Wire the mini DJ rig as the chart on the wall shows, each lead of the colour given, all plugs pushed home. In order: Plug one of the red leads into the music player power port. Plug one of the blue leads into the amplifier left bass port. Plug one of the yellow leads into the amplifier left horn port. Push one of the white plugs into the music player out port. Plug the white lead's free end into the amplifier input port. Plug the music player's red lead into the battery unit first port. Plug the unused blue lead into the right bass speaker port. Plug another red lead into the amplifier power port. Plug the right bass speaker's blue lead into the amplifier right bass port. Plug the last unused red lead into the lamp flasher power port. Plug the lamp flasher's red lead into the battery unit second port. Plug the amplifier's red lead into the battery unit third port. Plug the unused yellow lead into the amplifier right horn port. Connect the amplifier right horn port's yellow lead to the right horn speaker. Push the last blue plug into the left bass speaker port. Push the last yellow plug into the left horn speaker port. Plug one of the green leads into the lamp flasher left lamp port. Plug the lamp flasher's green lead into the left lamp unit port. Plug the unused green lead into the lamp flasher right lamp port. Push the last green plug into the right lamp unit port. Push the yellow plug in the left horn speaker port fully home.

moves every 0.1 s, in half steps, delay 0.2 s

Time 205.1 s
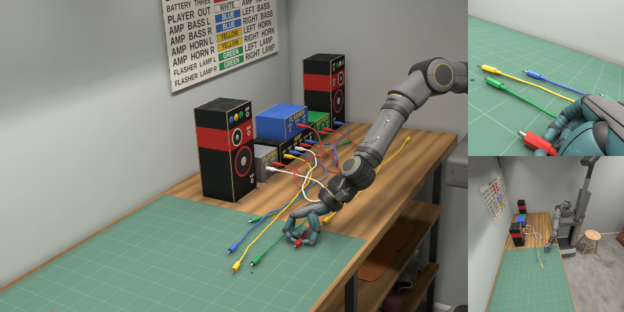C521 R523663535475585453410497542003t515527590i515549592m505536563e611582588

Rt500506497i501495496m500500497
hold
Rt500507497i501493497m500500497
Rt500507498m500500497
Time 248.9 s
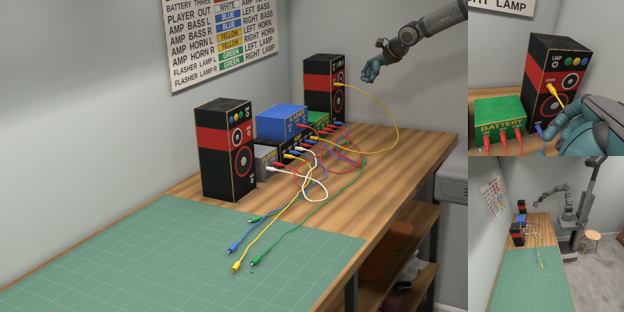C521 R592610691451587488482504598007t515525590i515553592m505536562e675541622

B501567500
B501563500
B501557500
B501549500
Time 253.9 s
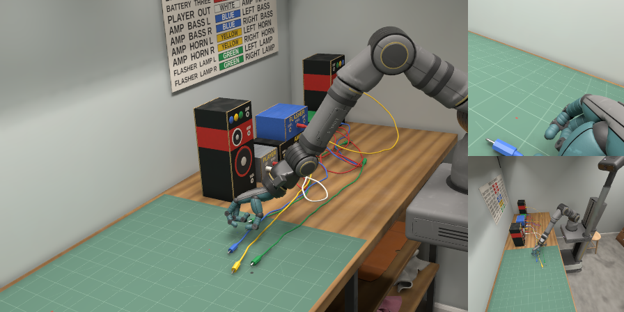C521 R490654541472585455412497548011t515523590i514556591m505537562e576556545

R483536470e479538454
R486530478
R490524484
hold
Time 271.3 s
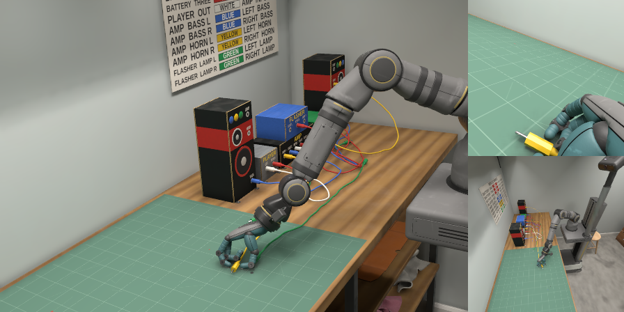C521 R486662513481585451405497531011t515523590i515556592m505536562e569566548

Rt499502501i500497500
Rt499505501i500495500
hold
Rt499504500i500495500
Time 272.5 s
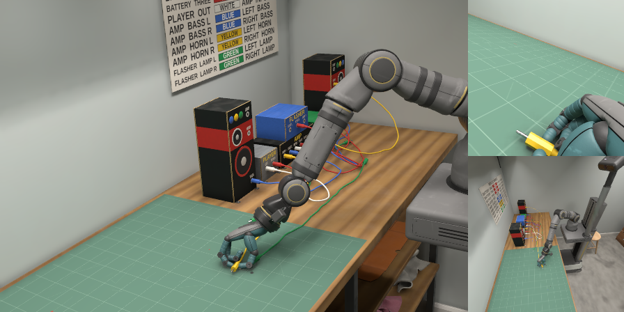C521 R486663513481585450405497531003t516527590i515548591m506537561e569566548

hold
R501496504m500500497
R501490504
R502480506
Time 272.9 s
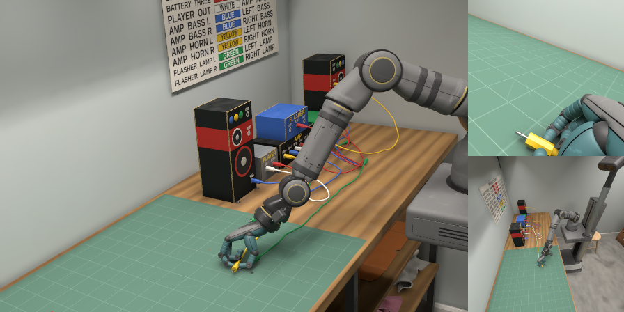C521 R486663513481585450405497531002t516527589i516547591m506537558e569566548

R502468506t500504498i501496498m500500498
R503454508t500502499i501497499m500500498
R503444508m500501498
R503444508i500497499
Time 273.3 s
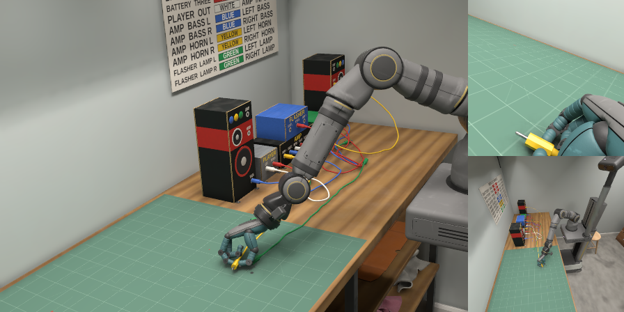C521 R486661513481585451405497531002t515528590i515547591m506537556e570565548

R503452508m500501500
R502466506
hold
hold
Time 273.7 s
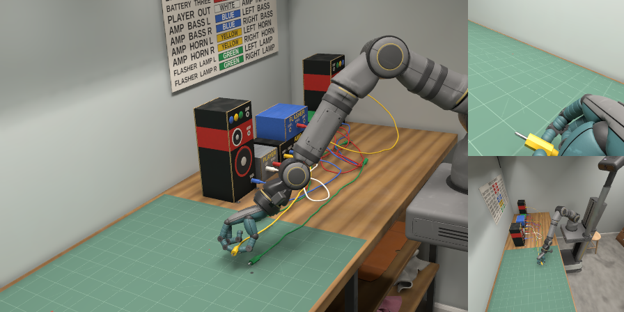C521 R487652514481585451405497531003t515527590i515548592m506538554e573559549

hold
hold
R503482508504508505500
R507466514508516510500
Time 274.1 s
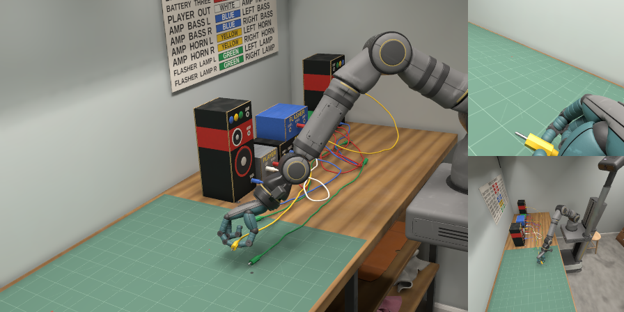C521 R487650515481585451405497531003t515527590i515548592m506538554e574558549

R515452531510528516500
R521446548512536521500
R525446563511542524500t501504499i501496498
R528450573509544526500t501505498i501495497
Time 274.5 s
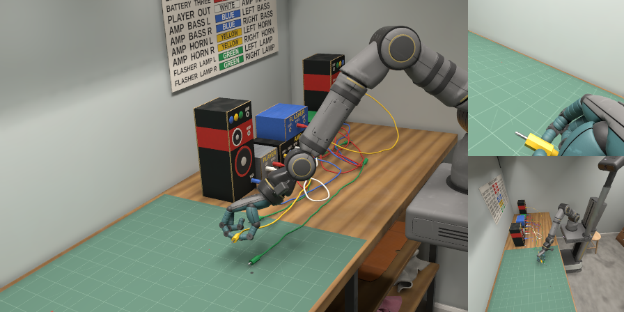C521 R488646517472585456409491540003t515527590i515548592m506538554e577554544

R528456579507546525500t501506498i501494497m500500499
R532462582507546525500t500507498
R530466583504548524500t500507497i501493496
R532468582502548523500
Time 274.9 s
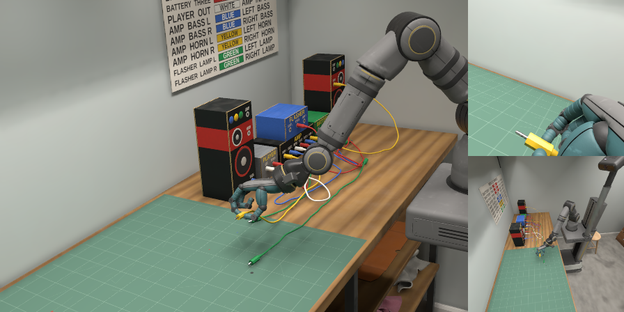C521 R491638528452582468422477559003t516527590i515547592m506538554e584547536

R530470583497548522500t501508497i502492496
R530472583495548521500
R528474583490548520500
R528474583489548517500
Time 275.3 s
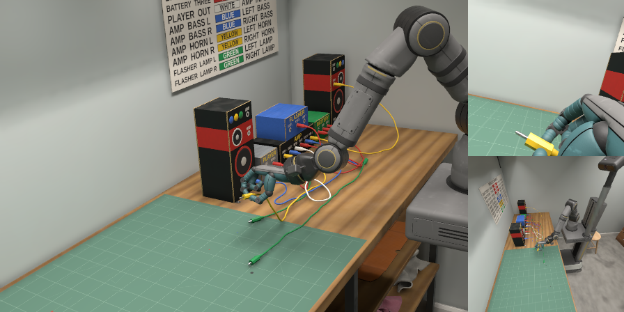C521 R495633542436575483443468576002t515528590i516547592m506538553e587544534

R528474583486548514500
R529474585483548511500t501506498i500493496
R527474586479548506500t501504499i499495498
R527476586477546502500t501503499i499496498
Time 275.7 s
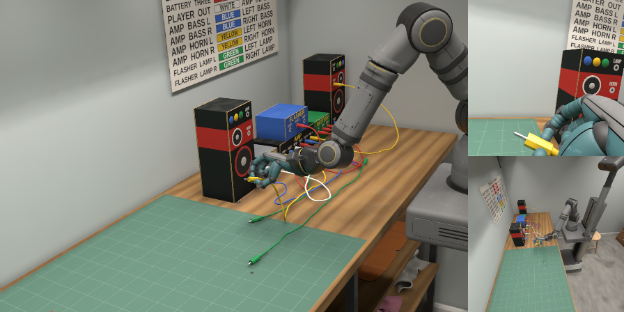C521 R499628555427568497468470590002t515528590i517547592m506538553e589543535

R524476585474546499500m500500501
R524476585475546496500
R522476584474544492500
R520476586473544491500
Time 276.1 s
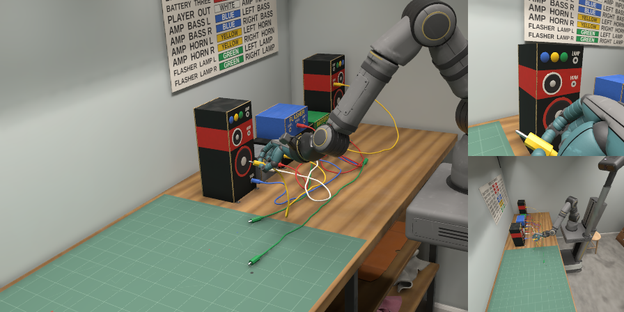C521 R504624569426567507493481598003t516527591i515547592m506538553e592540537

R518476587474542488500
R519478589474542486500
R517480589475542484500
R515482588474542482500
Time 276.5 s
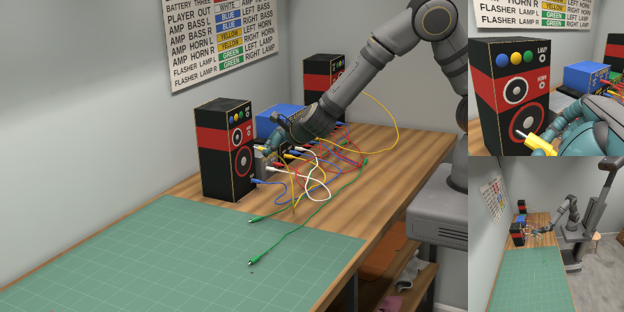C521 R507621583432572515516495599003t516527591i515547592m506538554e594539541

R509486590475542479500
R505490590477540478500
R494500585480536480500
R487510575483530483500t500505498
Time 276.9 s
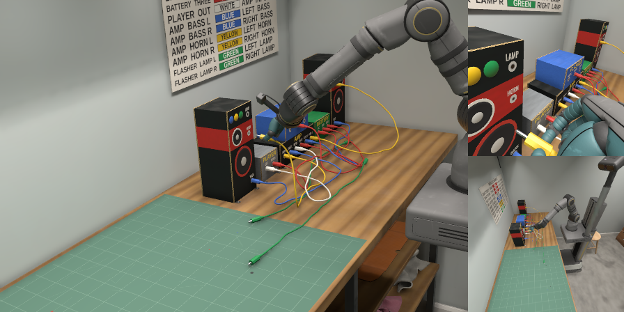C521 R509618597444581519538505592003t516527591i515547592m506538554e593539547

R482518555490520489500t500506498i501495497
R481518536i501494496m500500499
R486512520t500507497i501493496
R493506511i501494497
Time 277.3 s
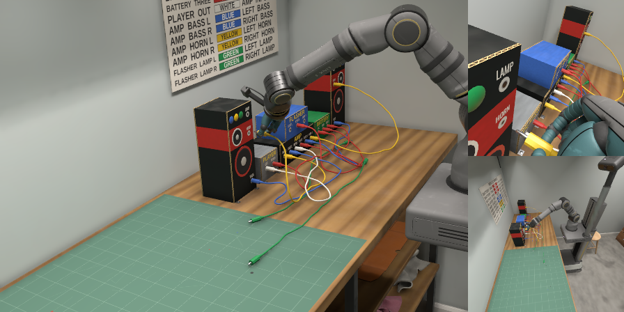C521 R508620607454587520552508585003t516527590i515547592m506538554e586546553

R498502505t500504498i500496498
Rm500500501
Ri501496498
hold
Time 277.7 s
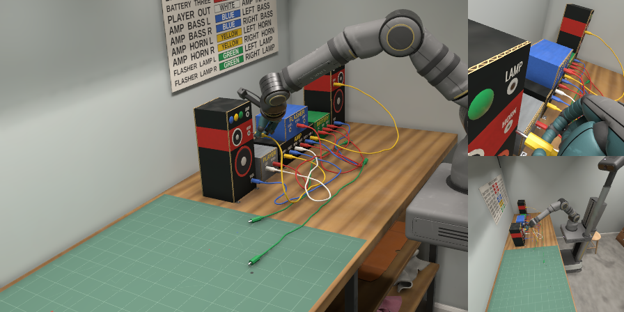C521 R506621610455587520554509584003t516527590i515547592m506538553e583548555

R499498503496498495500
R496496508491496488500
R493496511488494485500
R493496509
R495498508
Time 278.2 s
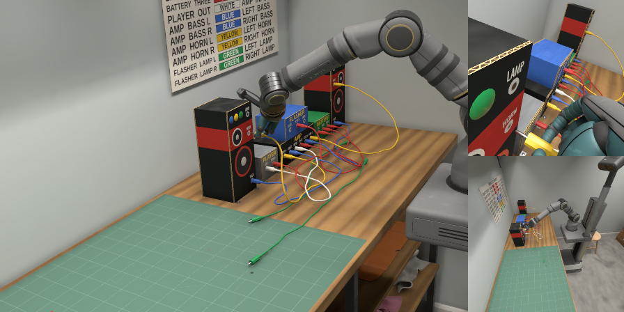C521 R506621610457588518553509584003t516527590i516547592m506538554e583549555

R493498505
R492498507
R492500507
R494500506
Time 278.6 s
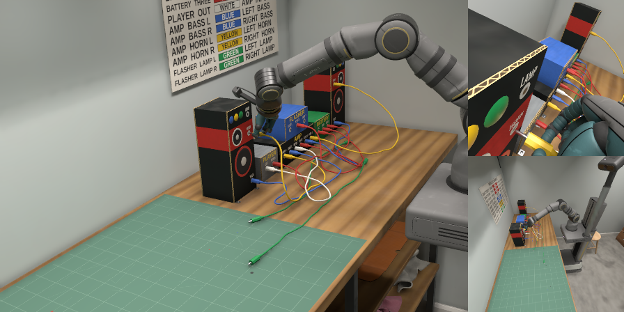C521 R505621611461591514552509585003t516527590i516547592m506538554e582550557

Rt501504499
Rt502505498i501495497
Rt502506498i501494497m500500499
Rt502507498
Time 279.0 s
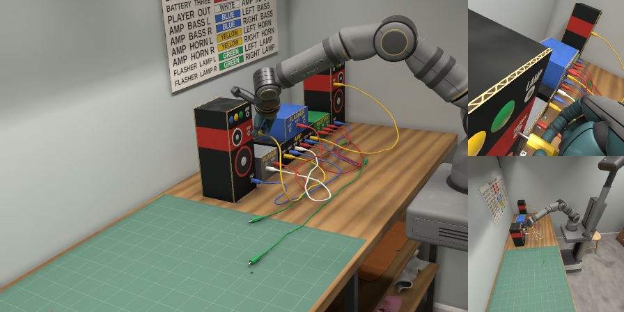C521 R504621611461591514552509585003t515527590i516547592m506538554e581551558

Rt501506498
Rt500503499i500496498
Rt500504499m500500501e497502492
R497500503504500505500t500507497i501493496
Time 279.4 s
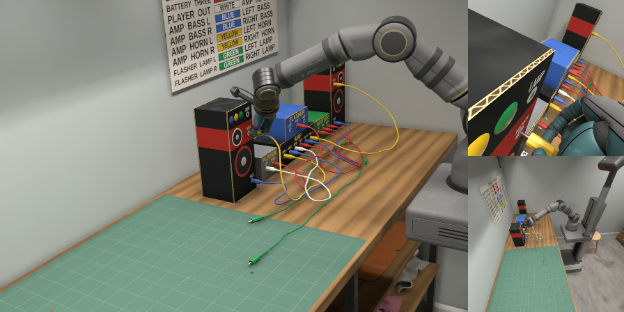C521 R504621612461591514552509585002t516528590i516547592m506538553e581552558

R492500503505502509500t501508497m499500500
R491500503509502514500m500500499
R489500504507502514500t501509496i501492496
R488500507506500511500t501510496i502490495
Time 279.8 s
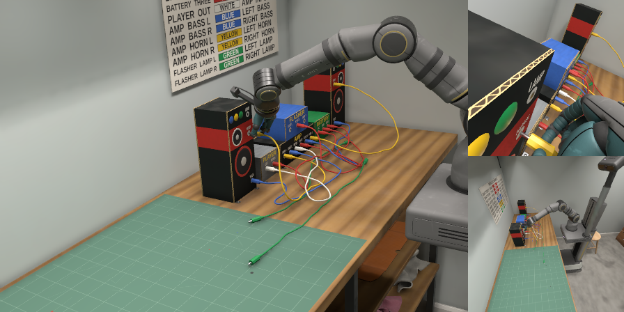C521 R503621612459590515552509585002t516527590i515547592m506538554e581552557

R486500509t502512495i503489494
R484500508t502513494i502488493
R484500508501500502500t502514493i503486491
R484500508t503515492i504485490
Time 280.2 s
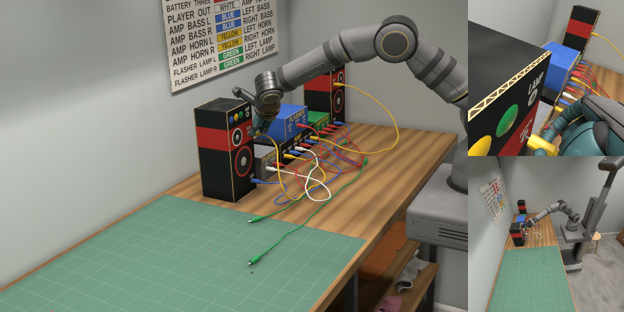C521 R502621613454587519552509585002t515528590i515547592m506538553e581551556

R482500509i503484490
hold
hold
hold
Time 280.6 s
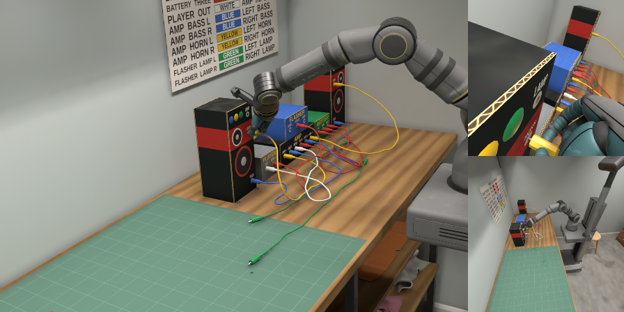C521 R501621613454586519553509585001t515529590i515548592m506538553e580552556

R491498503
hold
hold
hold
R494500500t502507497i502491496
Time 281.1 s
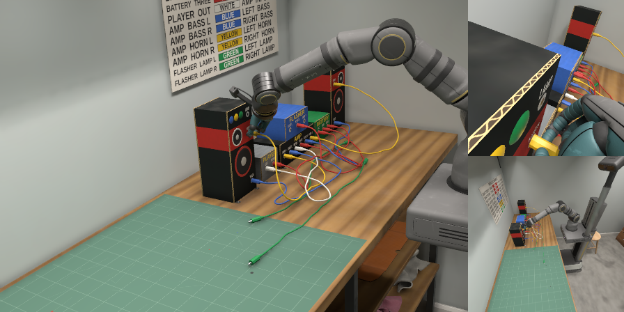C521 R500621614454586520553509585001t515529590i515548592m506538553e579553556

R497500499t501500500i500499500
R499500498t500499500i500501500
R499498498t500498500
R505490496t500498500i500501499
R512478493t500497500i500502499
R526462489500494500500t500498500
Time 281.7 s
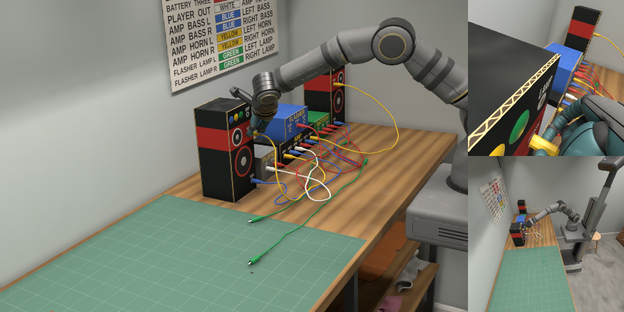C521 R500621614453586519552509585004t514528590i515550593m506538553e580552556

R539450484502486499500t500500499
R549446478502472499500t500501500i499502500m500499503
R556450473504460499500m500499506
R563458469504452499500t500500501i500501500m500498506
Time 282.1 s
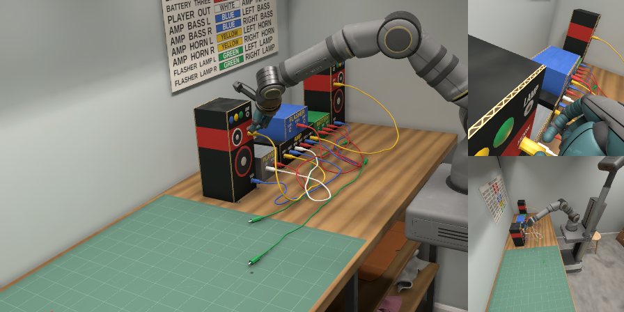C521 R503616612453586518550509586007t514525590i515552592m506538553e584548555

R566468466504450499500m500500505
R569480462504450499500m500500504
R569490460504448499500
R569502460504448501500
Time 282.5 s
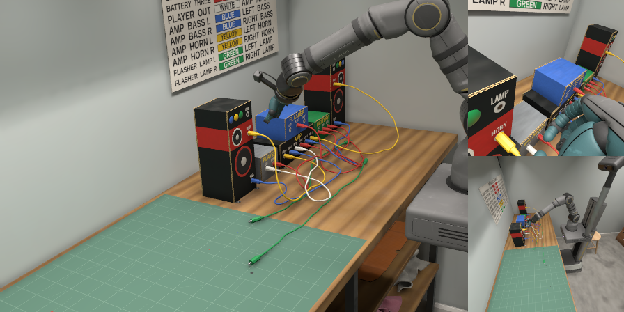C521 R512609607450586509528507596006t514526590i515553592m506536559e598537552

R569508460503450501500
R563514462503454501500m500500501
R552516467502460499500
R535512479502472499500
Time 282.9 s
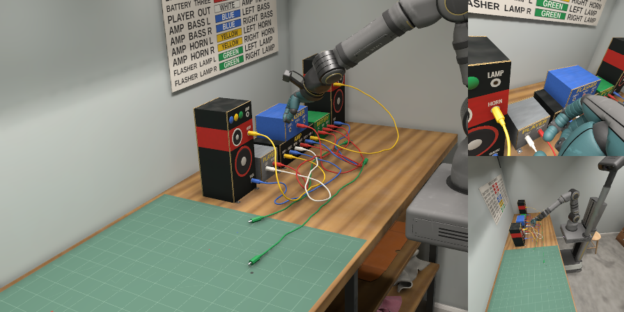C521 R522608601449586498504504600006t514526590i515553592m506536562e613531549

R517508489
hold
hold
hold
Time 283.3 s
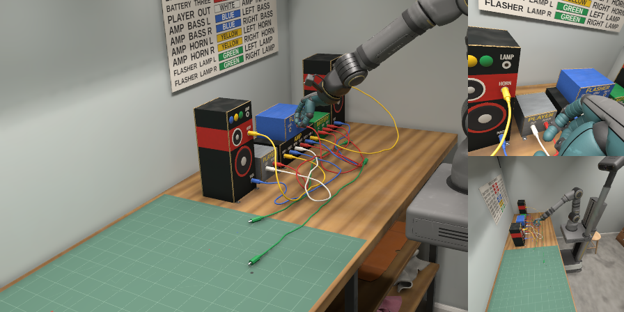C521 R530610595450586489483503598006t514526590i515553592m506536562e621530547

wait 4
R499500503
hold
hold
hold
R501500502 B500501500
B500505500
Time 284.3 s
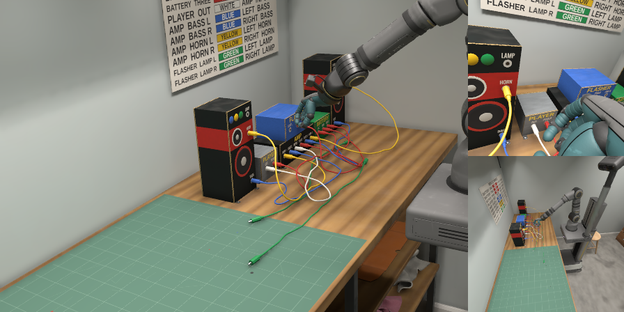C521 R530611595450586488482503598006t514526590i515553592m506536562e621530547

B500514500
B500525500
B500535500
B500544501
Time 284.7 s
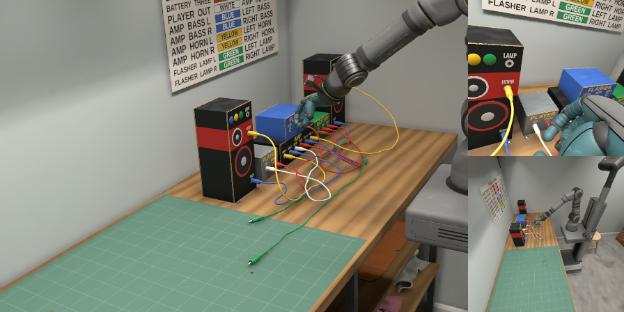C521 R529611594450586488482503598006t514526590i515553592m506536562e620530545

B500552501
B500558501
B500564500
B500568500
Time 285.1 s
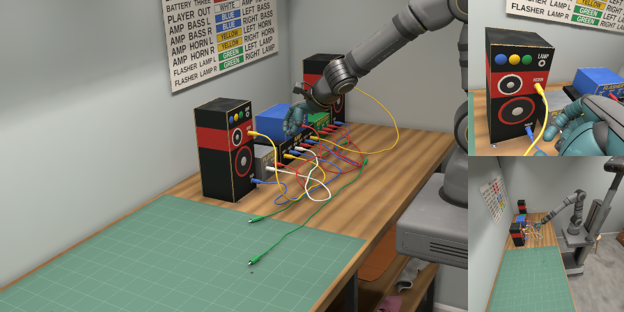C521 R520611579450586488482503598006t514526590i515553592m506536562e610530530

B500570501
B500571501
B500570501
B500568500
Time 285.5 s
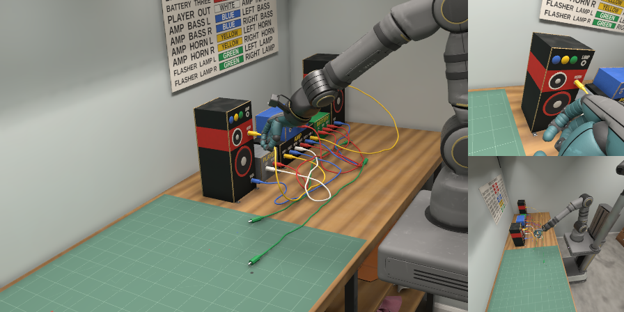C521 R504611555450586488482503598006t514526590i515553592m506536562e595530507

B500563500
B500558501
B500551501
B500542500
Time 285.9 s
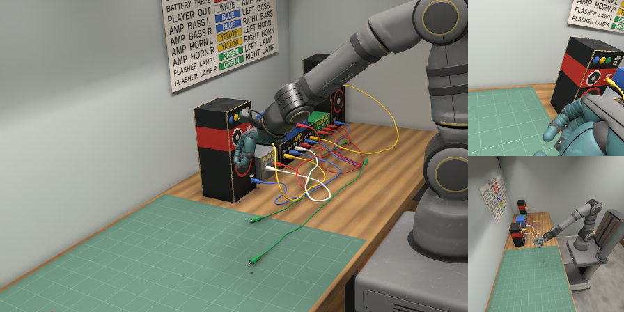C521 R491611534450586488482503598006t514526590i515553592m506536562e580530483

B500533500
B500523500
B501513500
hold
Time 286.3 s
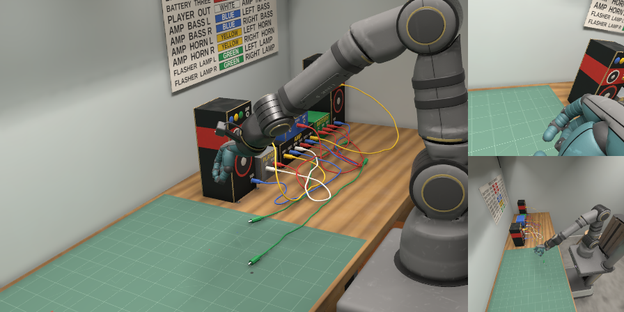C521 R479611515450586488481503598006t514526590i515553592m506536562e570530468

hold
hold
hold
hold
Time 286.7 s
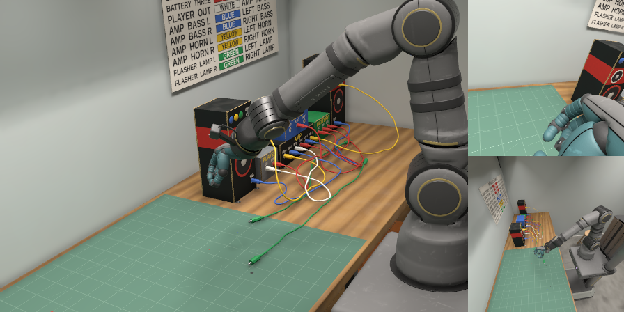C521 R477611513450586488482503598006t514526590i515553592m506536562e568530465

hold
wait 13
R508508506500494500500t500497500i499503500
R517518511500488500500
R522524515501486502500
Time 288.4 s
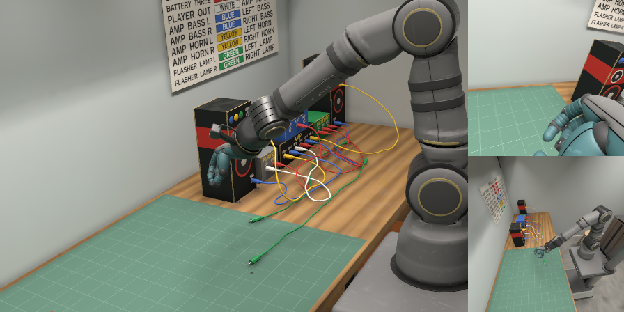C521 R477611513450586488481503598006t514526590i515553592m506536562e568530465

R522524515501484502500
R521524516503486501500
R521524516503486501500
R522530515501486497500e502502523
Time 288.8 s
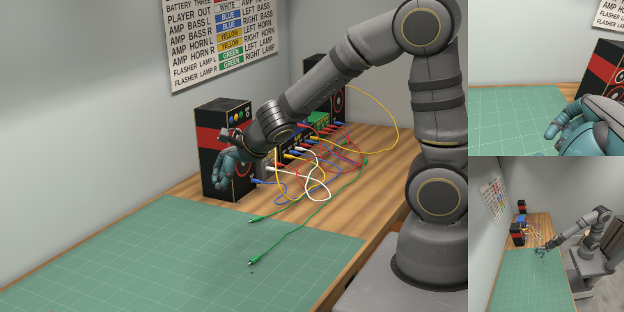C521 R479613514451586486476502597010t514523590i514556592m506536562e568530466

R524534515499484498500e512504540
R524532515500484500500e528506560
R527532516499480503500e543510580
R528524520500478506500e561512595
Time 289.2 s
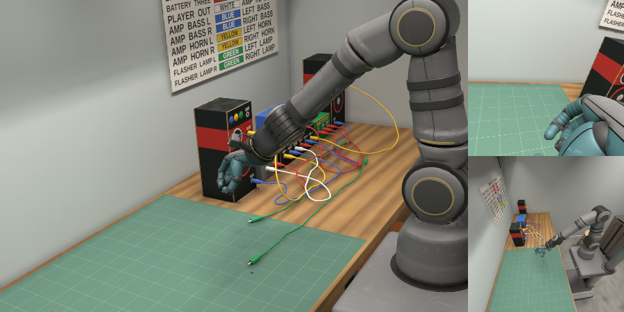C521 R483617516452586483469501595010t514523590i514556592m506536562e568530467

R526514520500476511500e577518604
R531512527501470515500e598532620
R542522536503462514500
R553546541504456511500
